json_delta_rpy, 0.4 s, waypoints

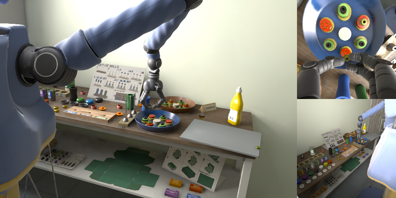R 549 -563 70, 0 1 -100, -41 91 1, 7, tips 0 -17 158, 15 16 160, -15 10 159. Base. Camera -792 -679 577, 94 10 -32, 12 -99 5

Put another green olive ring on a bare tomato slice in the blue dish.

{"arm": {"position": {"x": 2.3, "y": -2.3, "z": -28.0}, "grip": 0.03, "thumb": {"thumb_x": 0.0, "thumb_y": 1.0, "thumb_z": -0.5}, "index": {"index_x": 0.0, "index_y": -1.4, "index_z": -0.4}, "middle": {"middle_x": 0.0, "middle_y": -0.1, "middle_z": -0.1}}, "base": {"forward": 0.0, "left": -0.1, "turn_left": 0.0}}
